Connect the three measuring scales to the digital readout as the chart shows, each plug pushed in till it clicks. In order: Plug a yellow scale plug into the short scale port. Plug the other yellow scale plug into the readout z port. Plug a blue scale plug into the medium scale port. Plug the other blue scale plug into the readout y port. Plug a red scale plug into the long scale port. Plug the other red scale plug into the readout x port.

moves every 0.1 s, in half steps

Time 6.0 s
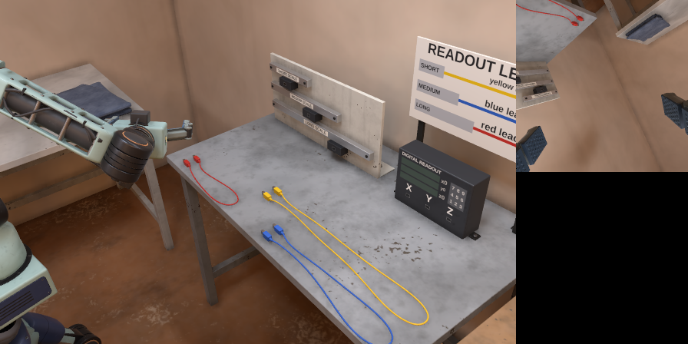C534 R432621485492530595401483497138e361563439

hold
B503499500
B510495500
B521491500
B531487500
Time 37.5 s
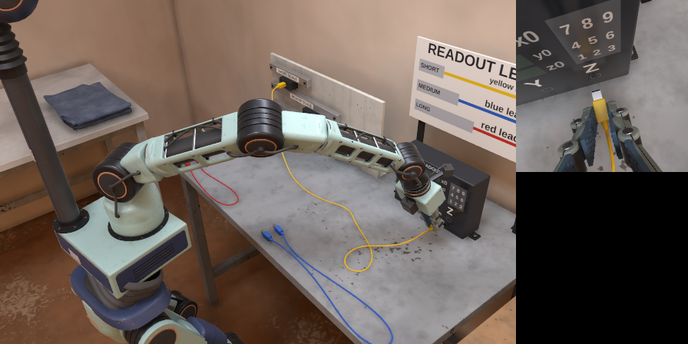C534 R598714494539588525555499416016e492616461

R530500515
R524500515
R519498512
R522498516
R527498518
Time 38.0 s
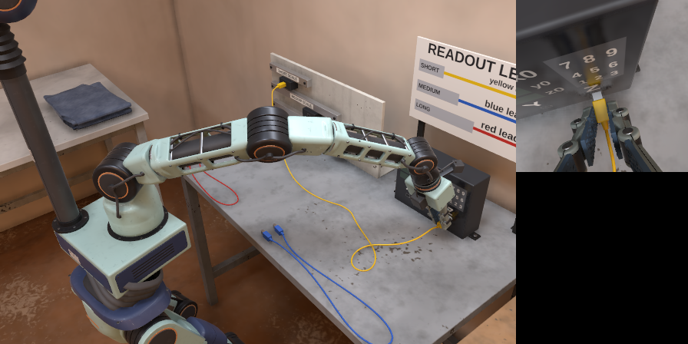C534 R603714496537590524555500416016e496623467

R534500523
R534500523503500493500
hold
hold
R505500504
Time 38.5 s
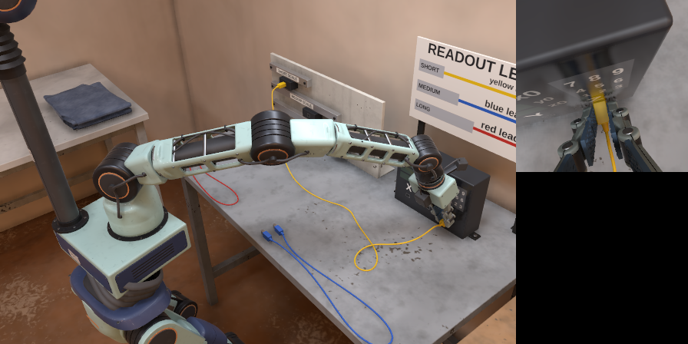C534 R606714498537590524555500417016e497626469

R496500498
R494500498
hold
hold
R496498498499500502514
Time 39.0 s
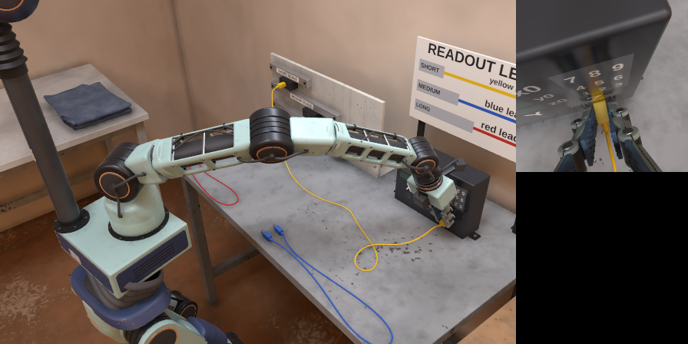C534 R605714498539589525555499416016e496623467

hold
hold
hold
R499498497
R487488490
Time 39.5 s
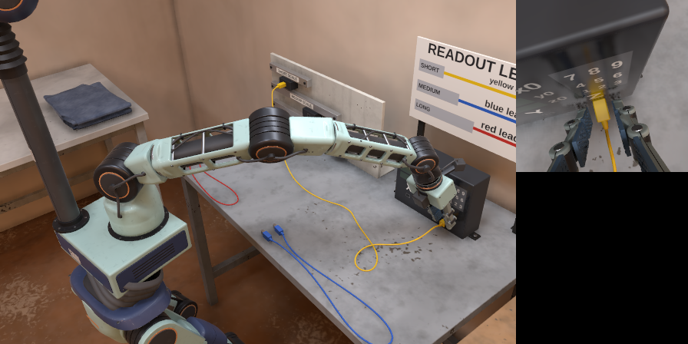C534 R605714497538589524555499416030e496623467

R472474484
R456454481502496501500
R446440484501490503490e462438456
R444434494501478507500e467454460
R445434502502468512500
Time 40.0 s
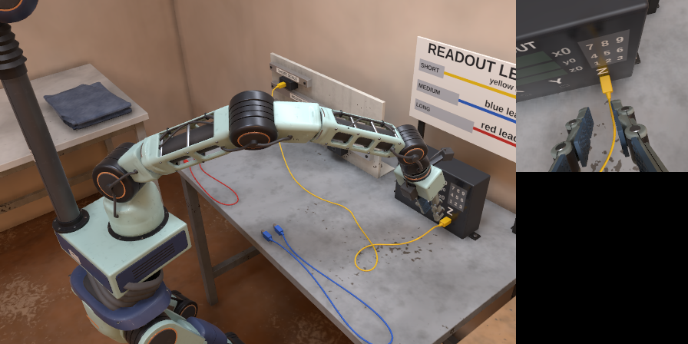C534 R593701493535590528561500421023e488608458

R443438511501464513500
R438444513502464512500
R429456513503466512500
R422470515503466514500
R419484516501464513500
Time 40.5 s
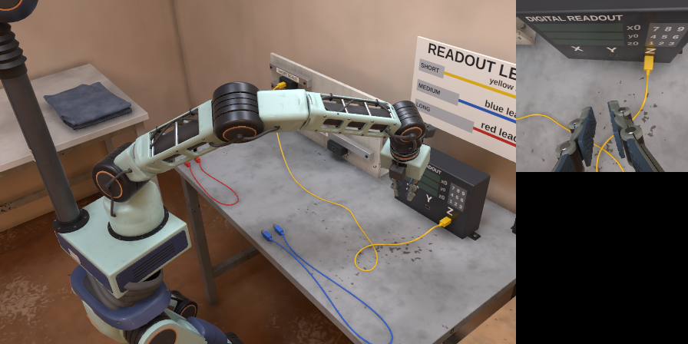C534 R575687497515592537583509445020e482601453

R415492516503462512500
R413498515503464512500
R413500515503466512500
R412500517501464513500e488496486
R416500514501464513500
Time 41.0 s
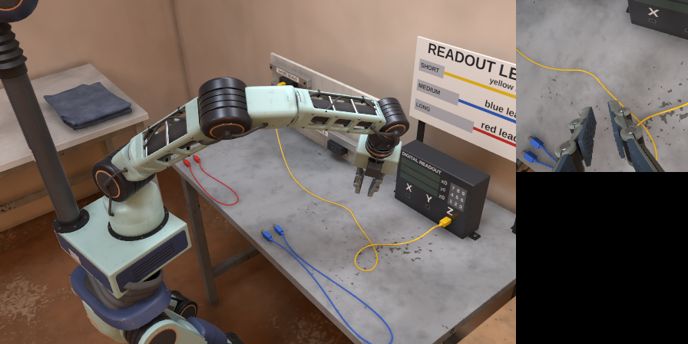C534 R551686501492592539595519475020e477597449

R416504514503464514500
R413508515503464512500
R416514514502464512500
R416518514501464513500
R420526514501464513500
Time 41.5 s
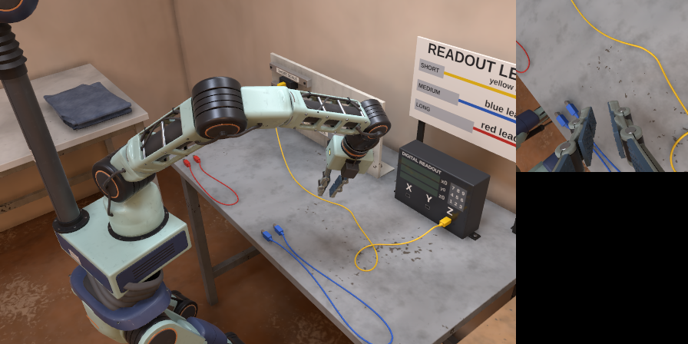C534 R528689505470589534595529508020e475596447

R423534513502466512500
R427542512502466512500
R433548510502466512500
R437552510502468512500
R447548508501474509500e524532504
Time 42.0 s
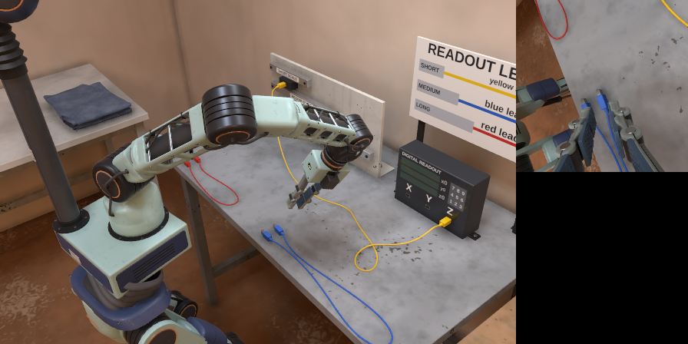C534 R508701509451584523584539538020e479601449

R460540507500484504500
R472532505
R486516503
R496506500
hold
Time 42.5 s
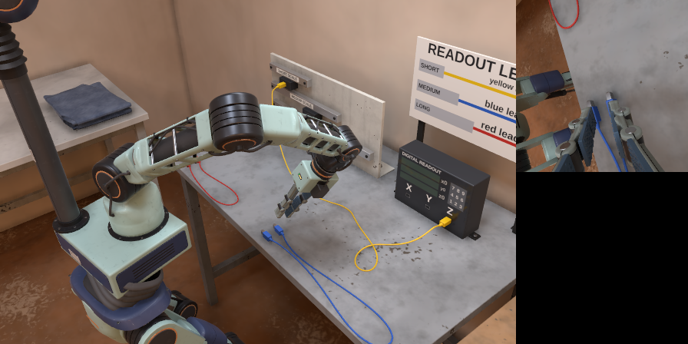C534 R502708510448583519581540544020e481604448

hold
R498518504
R497538507
R495550511499498502500
R494548508
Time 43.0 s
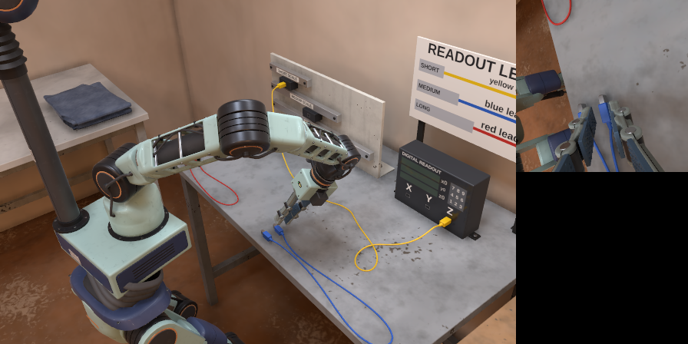C534 R501717511447583518580541544020e484608450

R498536506
R499520502
R496508498501500498500
R492502494
R488502493
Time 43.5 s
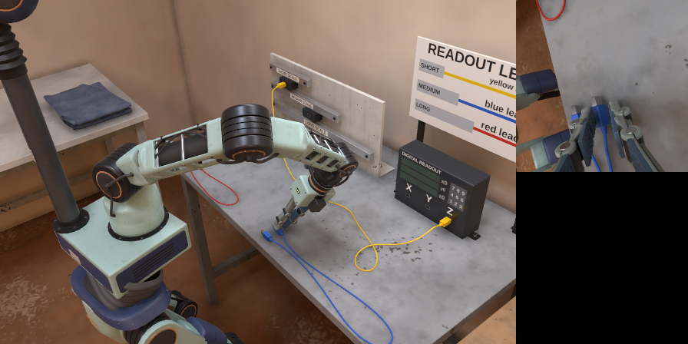C534 R499720511447583519580541544021e486610450

R488504493501500498500
R490506493507500488500
R490506493515500476500
R492506492518500468500
R493502491519500467500
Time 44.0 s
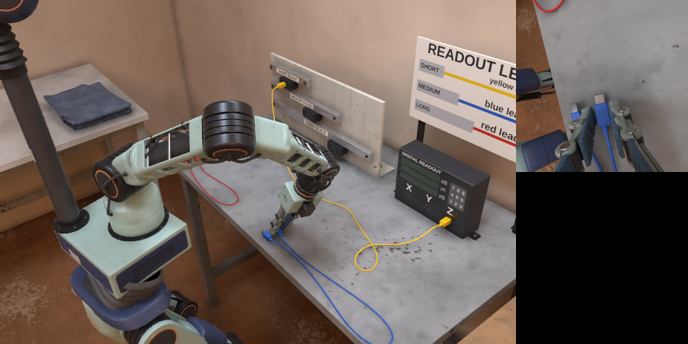C534 R497722509463589528585520548020e478604442

R496502490519500467500e444474443
R496502490517500470500
R498500495512500481500
hold
hold
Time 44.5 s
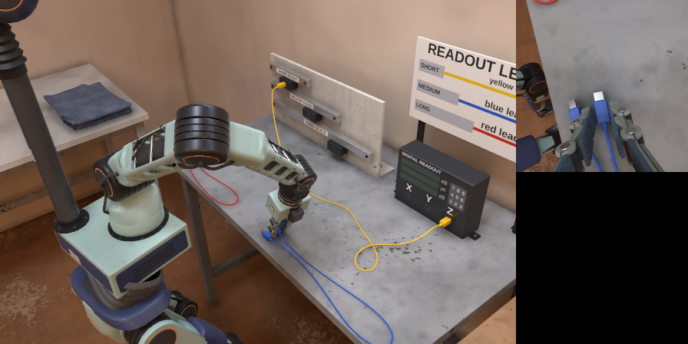C534 R496722508480591537587499549020e468600432

R500500500499500502480
hold
hold
hold
hold
hold
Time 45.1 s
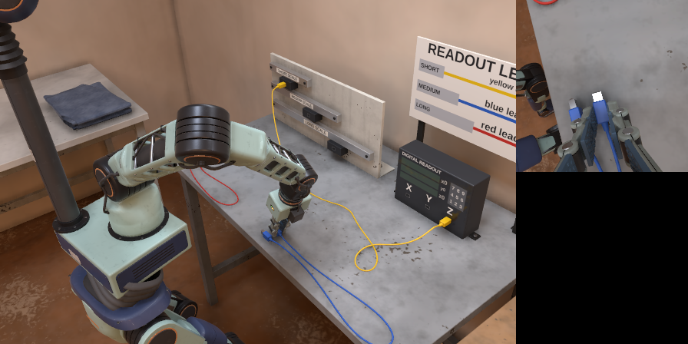C534 R496722508479591537587500549016e468600432

R500482500499502502500
R499460502497506503500
R500444511492514508500
R500436522487522514500
R501436538485526515500
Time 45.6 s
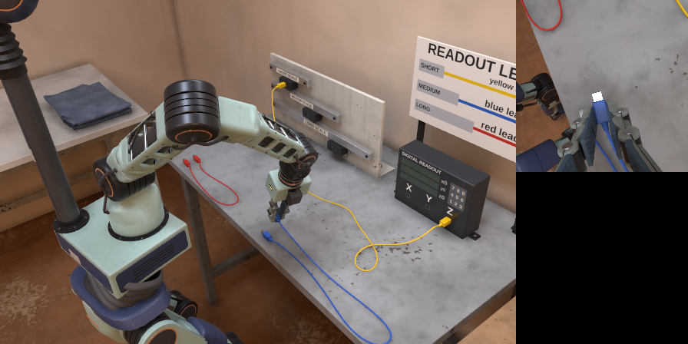C534 R496709511477592533593510536016e464592437

R501440555485530515500
R500454572486530513500
R501466583485532509500
R504472588484534506500
R503474590485534504500
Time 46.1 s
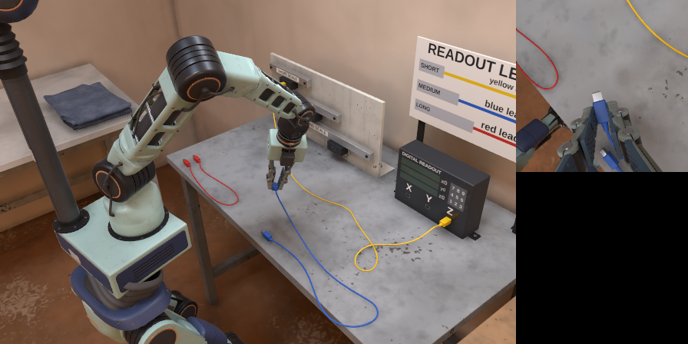C534 R497697532478594526597522504016e465581458

R501474594488534502500
R502472597490534498500
R502472597490534493500
R503474599491536492500
R505476600494536489500e485488572
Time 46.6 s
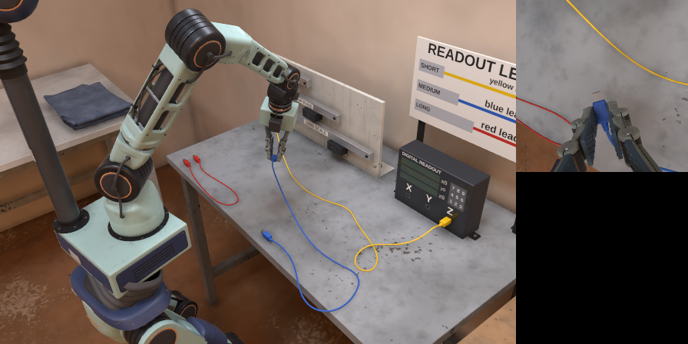C534 R498690560489597522594517470016e463576481

R506480598497536488500
R508488595499534487500
R510492598503534484500
R512496594503534482500
R512500590506534481500
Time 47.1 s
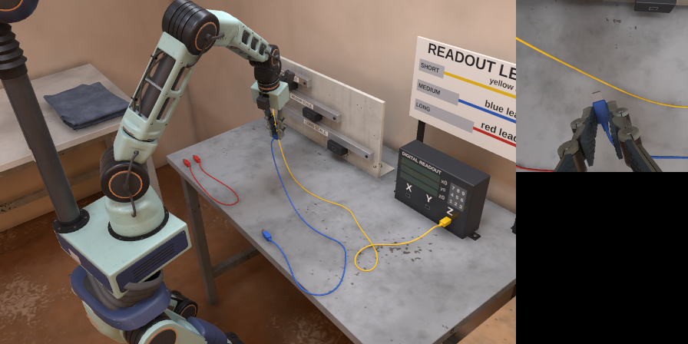C534 R501688586510597522581505441016e459575502

R514504589509532480500
R517508583509530480500
R524510577510530481500
R530512573513530479500
R538512564515526480500
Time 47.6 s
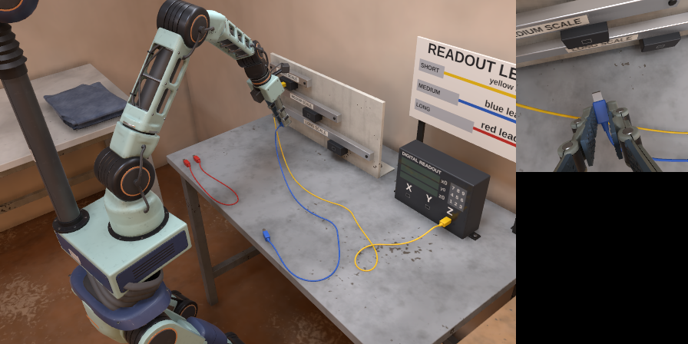C534 R507690608533591525561499421016e452579522

R543512553513520484500
R542512540508512491500
R535512526
R521508511
hold
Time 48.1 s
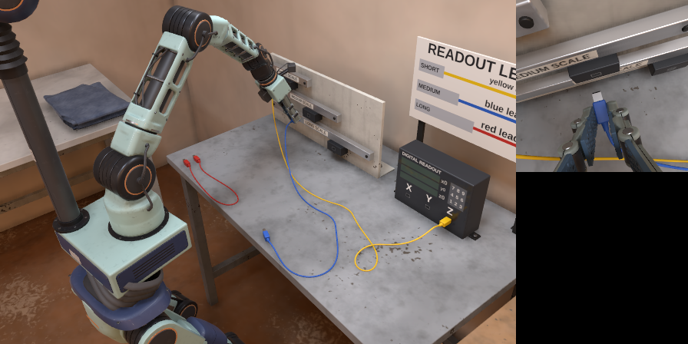C534 R515692616540588526555500416016e452585531

hold
R501500498
hold
hold
hold
R517500507
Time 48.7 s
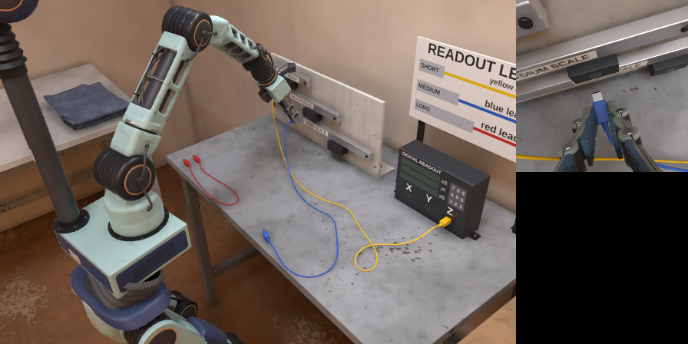C534 R515692616541587527555500416016e452585531

R531502513e524520504
R532504516e526522505
R527500514e517518505
R520498515e513514505
R522498514
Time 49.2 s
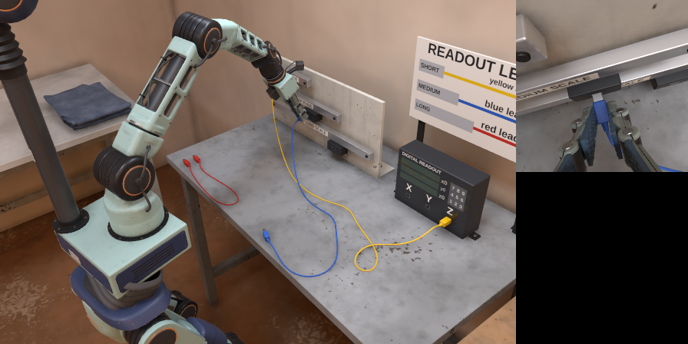C534 R521692619540588525555499416016e458590533

R527500518
R534500523
R524502515
R519502512504500495500
hold
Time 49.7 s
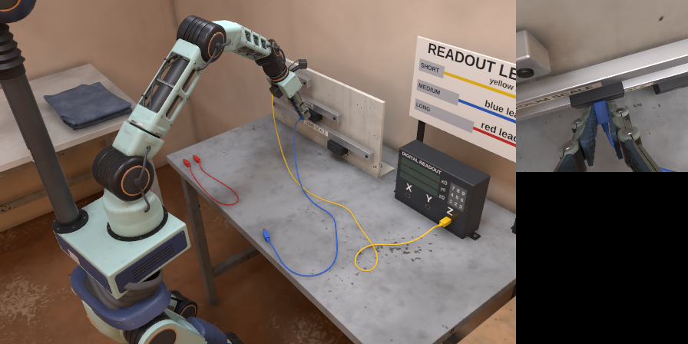C534 R524692621539588525555499416016e459593534

hold
R507500503
R499500497
R497500497
R497500497
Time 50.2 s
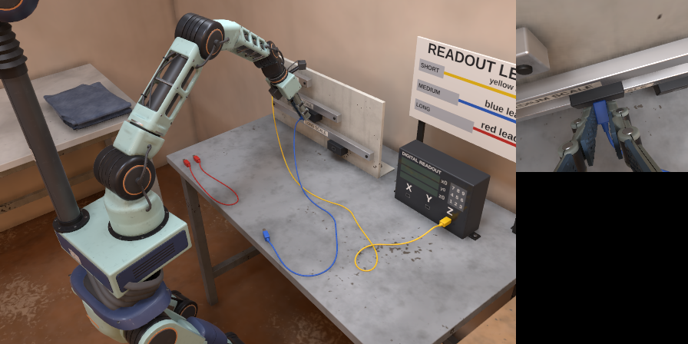C534 R523693621541587527555500417016e458591533

hold
hold
R497500497500500500514
hold
hold
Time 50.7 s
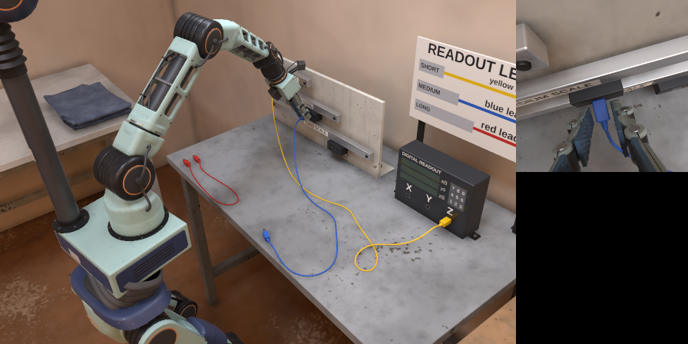C534 R523693620541587527555500417030e458590533

hold
R493494495
R478482484
R466472468497498501500
R462470451497492501500
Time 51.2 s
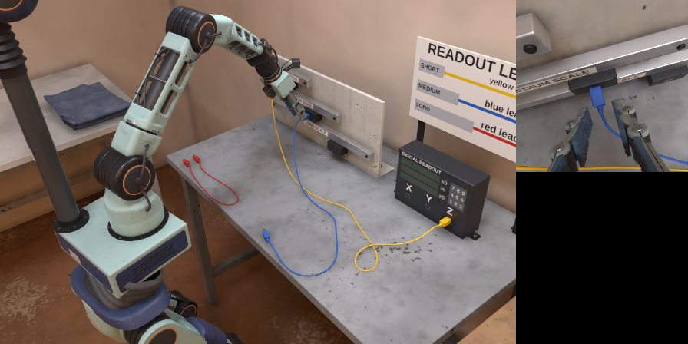C534 R518688615540587527556499417030e454585530

R467478440495482502490
R478490440490472502500
R486498442488466503500
R488500441488466508500
R489500439490464509500
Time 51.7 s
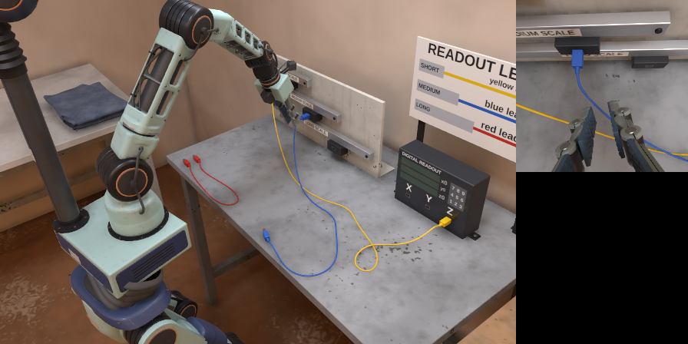C534 R512686599530591529577495436020e455577514

R489500439490464509500
R488502436491464511500
R487502434492464514500e537506429
R488502432492466514500e537510429
R487502429493466517500e533512434
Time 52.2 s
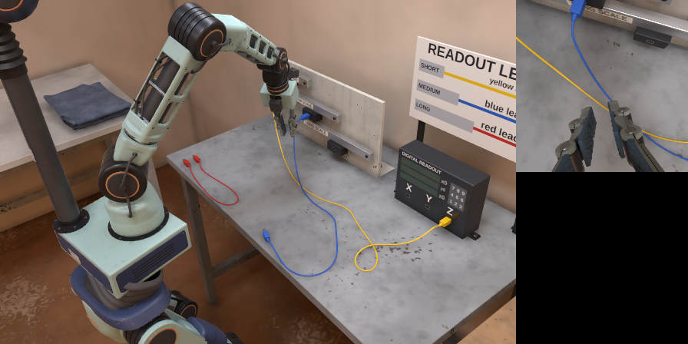C534 R508686580511595529594500466020e463576496

R485500428495464517500e528512434
R486500425497464518500e528516434
R487502423497466516500e526518435
R486502420499466517500
R483500417498468519500
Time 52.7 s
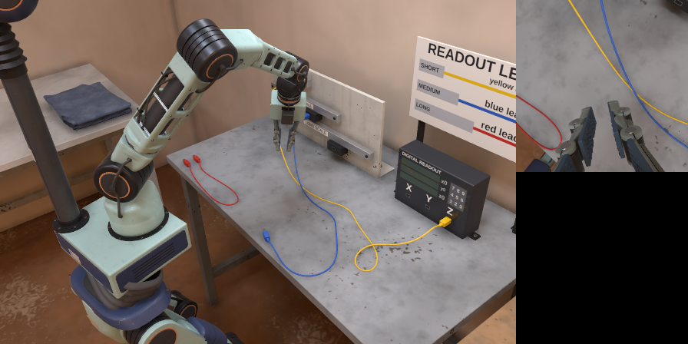C534 R504686559487596526599514498020e469580478

R482500414500468520500
R484504410500466520500
R484508404502466520500
R483516403504468521500
R480526398505470519500
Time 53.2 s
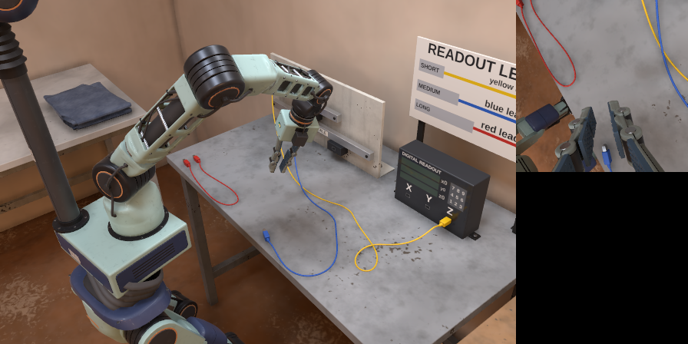C534 R499689533463590521591531528020e473587461

R482538399506472518500e519544441
R484548406504474517500e521550446
R484556415504476515500
R485564424503478512500
R490556441503486508500
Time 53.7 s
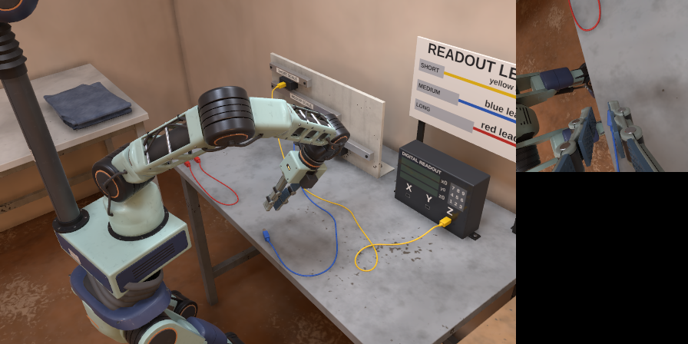C534 R494703509447583515577540549020e477600447

R495542461
R496528474
hold
R500502500
hold
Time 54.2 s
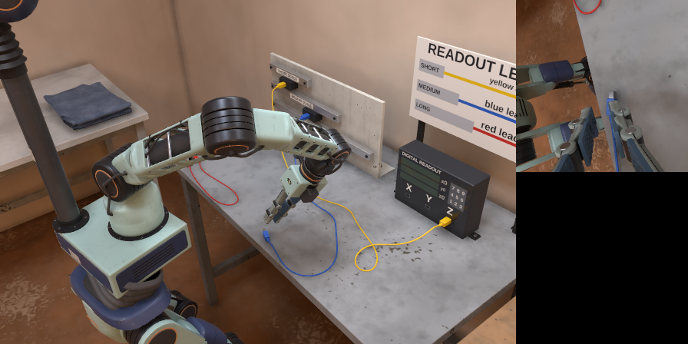C534 R494708505446583515576541550020e478603443

hold
R500504500500506500500
R498508499500514500500
R496514498500522500500
R494518499500530500500
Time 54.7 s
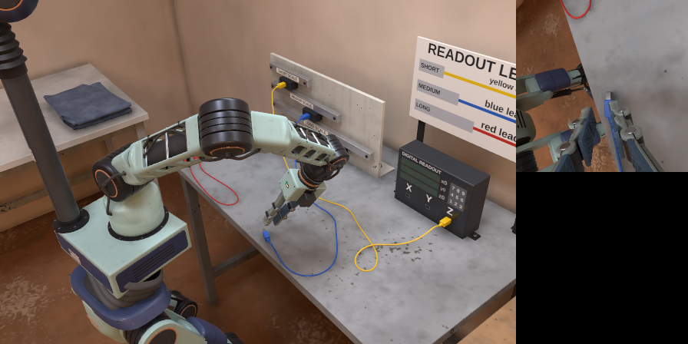C534 R493711505448583522582541540020e477603442

R494520499500534500500
R496522500500532500500
R497532503500522500500
R498540506500512500500e507522488
R498534504498506499500
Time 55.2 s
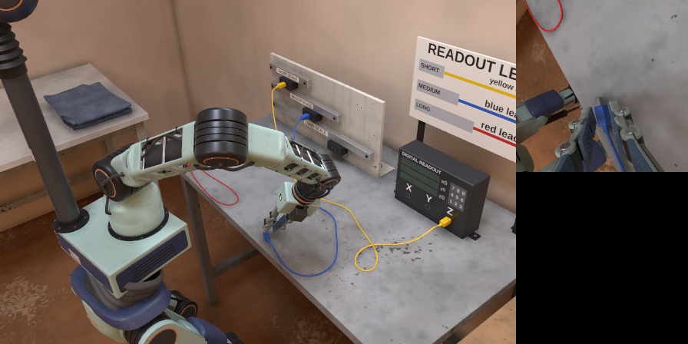C534 R492719506454583532589541522020e475605437

R498520499
R494508498501500498500
R490504498
R488504497
R488506497501500498500
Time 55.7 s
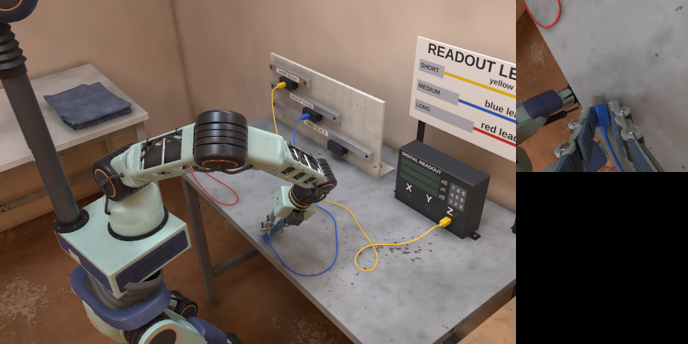C534 R490721505454583532589541521021e475605436

R488506497504500486500
R488506497505500472500
R491506496509500465500
R490504493509500463500
R493502491509500463500
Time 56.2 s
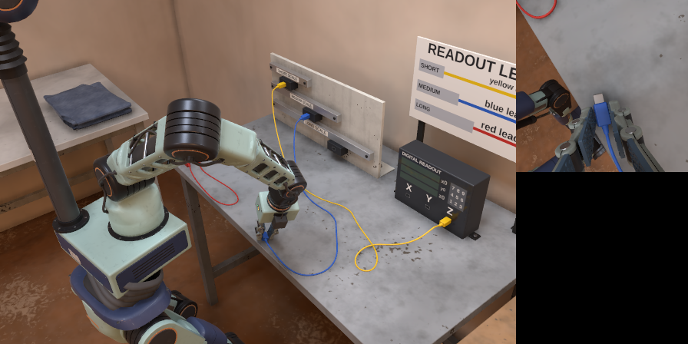C534 R487722504479590538596513523020e464597431

R495502491509500465500
R499502493505500478500
R499500497
hold
R500500500499500502480
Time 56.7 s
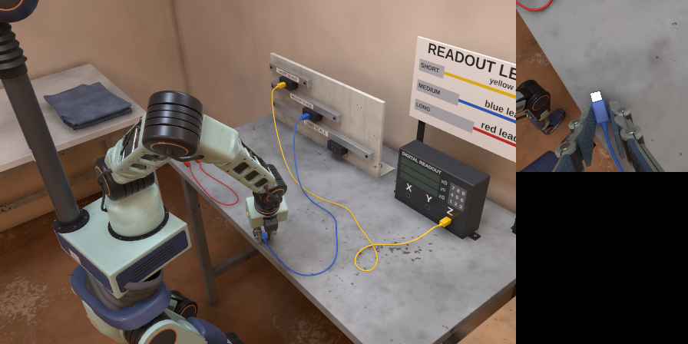C534 R486722503491591541597499523020e457592429

hold
hold
hold
hold
hold
R500480500500502500500
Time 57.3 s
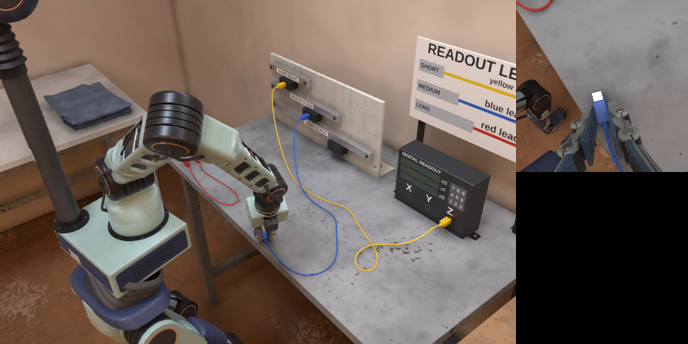C534 R486722503490591541597500523016e457592429

R504456500500506500500
R522436500503518499500
R545430502503528499500
R574448501502534501500
R596472500502536501500
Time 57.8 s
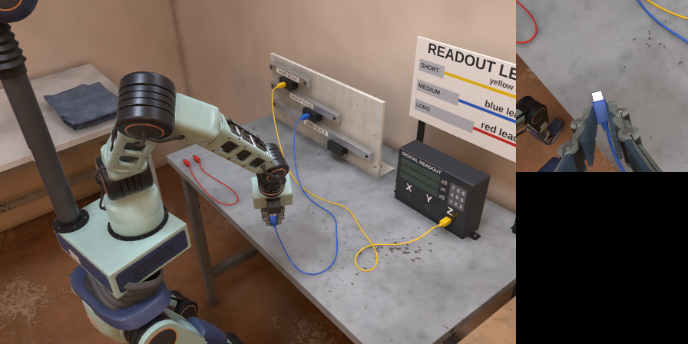C534 R495707503499591542600499504016e448584431

R607492500503536499500
R609502499503538499500
R608508501501538498500
R609508499499538497500
R607508498499536497500
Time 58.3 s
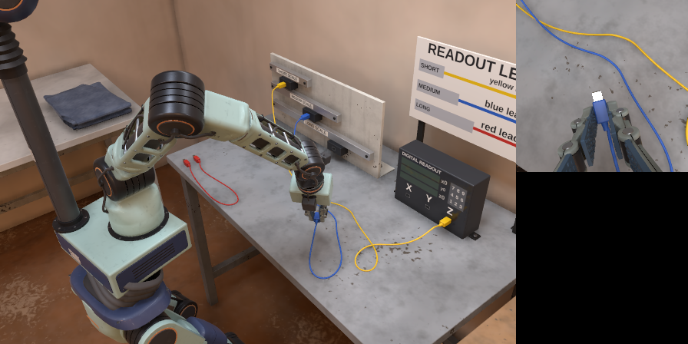C534 R525707502513590541595500470016e460587438

R606506497501536498500
R607506498502538496500
R608506501500538496500
R607508500499536497500
R607508500501538498500
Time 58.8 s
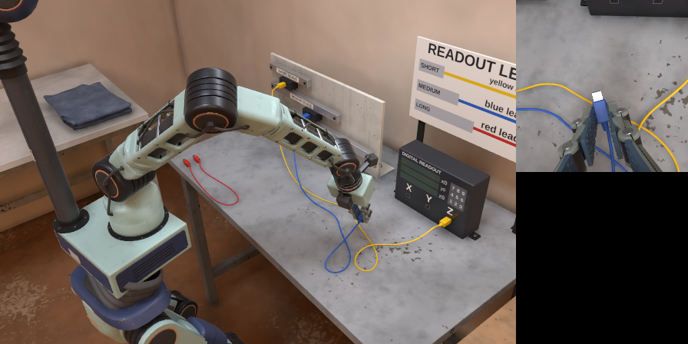C534 R555710502527590535579500439016e473593449

R606508502501538498500
R605508508499536497500
R598512520499532497500e547536563
R584514527499526497500
R563514527499516497500
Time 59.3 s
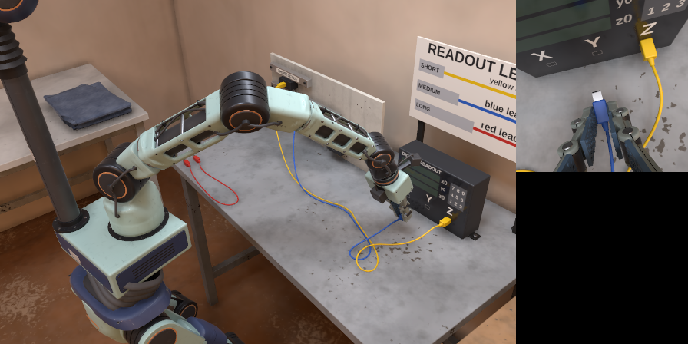C534 R582713505536590526557500418016e486602465

R539510521499506497500
R519504512
hold
R500500500
hold
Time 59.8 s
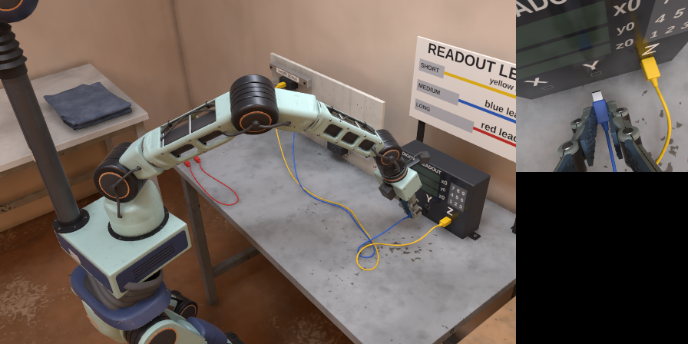C534 R587714508538589524555499416016e489606469

R502500501
R515502506
R529502513
R531500513
R524500515
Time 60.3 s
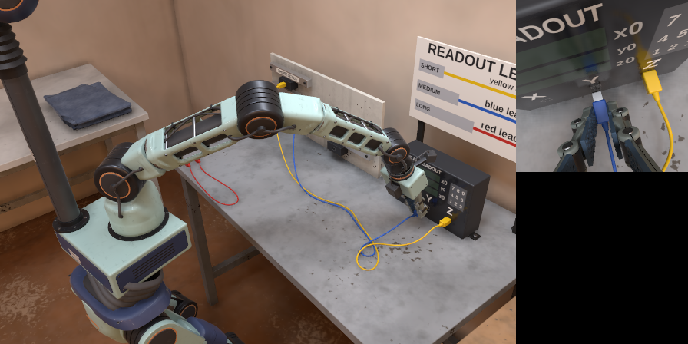C534 R592714510537590524555500417016e492610471

R521500513
R521500513
R527500518
R532500522
R534500523
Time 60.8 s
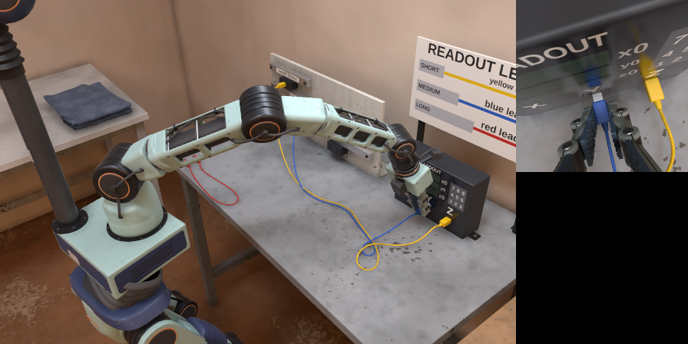C534 R595714511535591523555500417017e494614474

hold
hold
hold
R505502504
R496502498
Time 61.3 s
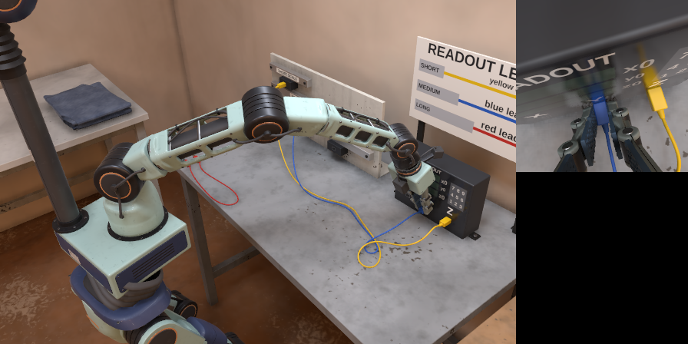C534 R596714513537590524555499417016e494614474

R494500498
R496500498500500500500
hold
hold
R496500498499500502514
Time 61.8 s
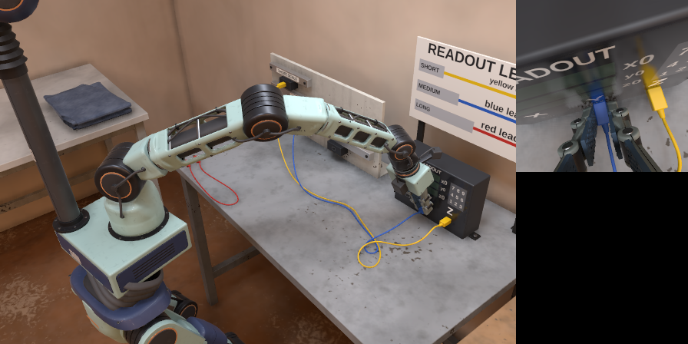C534 R596714513538589524555499416016e493613474

hold
hold
hold
R492494494
R478480484
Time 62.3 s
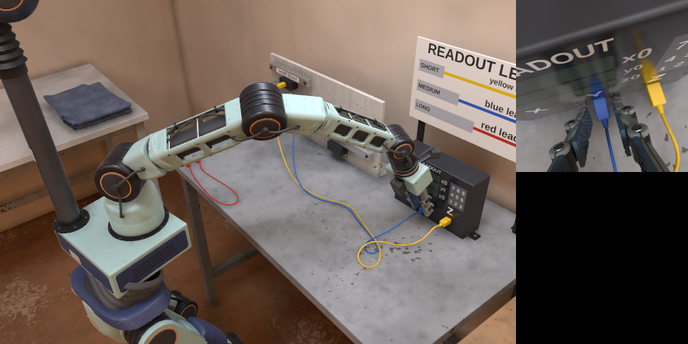C534 R594713512537590524555499416030e493612473

R464458482500498500500
R450438490502494501500
R440424507500488504490
R440416524501480507500
R439424541501476509500
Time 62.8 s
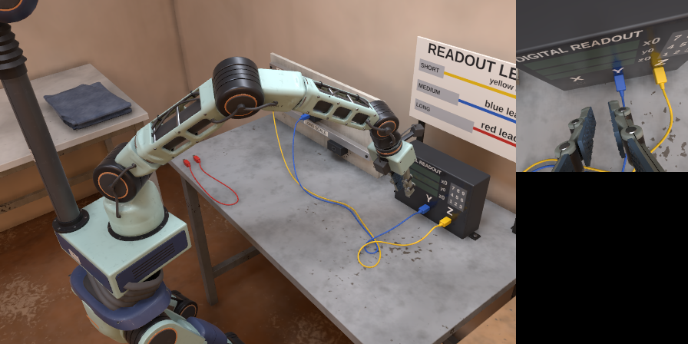C534 R580694513533590528564501423020e482596468

R429438548501474509500
R419458557502472510500
R411478560502472510500e477474492
R411492562501474509500e480480496
R408498563501474509500e481482503
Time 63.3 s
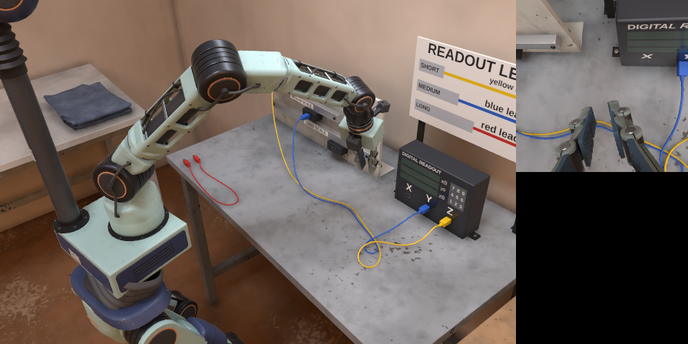C534 R557686529518592535580506441020e474586467

R406500562502474510500
R406500562502474510500
R411500560501474509500
R411500562501474509500
R409500561501474509500
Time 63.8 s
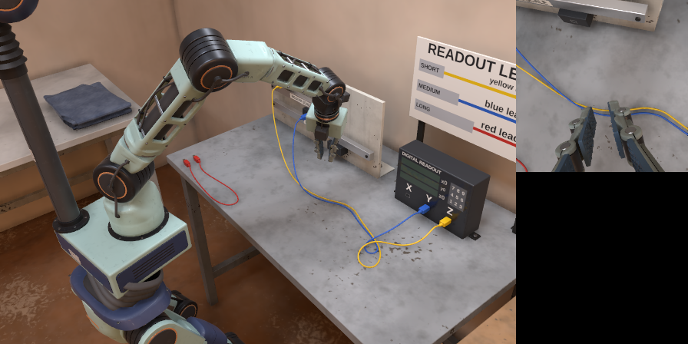C534 R531687546502592538592513462020e470582470

R409500559501474509500
R411500560502474510500
R409500559502474510500e505502513
R410500557501476509500e506502516
R407500560501474509500
